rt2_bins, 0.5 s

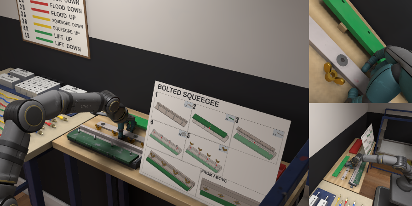R 650 59 -2, 0 0 -100, 100 3 0, 22, tips 14 16 91, 14 63 91, 5 38 53. Base. Camera -318 -797 784, 71 54 -45, 59 -80 -2

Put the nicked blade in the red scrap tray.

0 115 128 160 128 128 124 188 128 129 128 128 128 128 128 128 132 128 128 128
